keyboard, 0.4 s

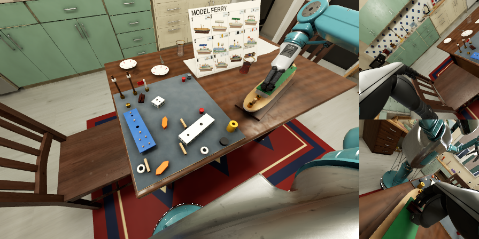R 353 326 405, 0 100 -3, -72 -2 -69, 26, tips 16 28 124, 24 69 125, 7 69 125. L -464 39 15, 0 100 0, 43 0 -90, 96, tips 15 12 123, 21 -106 124, 4 -106 125. Base. Head -26 54. Camera 439, 0 81 58, 100 0 0

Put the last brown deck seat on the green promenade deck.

R> a36 r29 w1 e3 z8 thumb 0 -4 0 index 0 4 0 middle 0 3 0
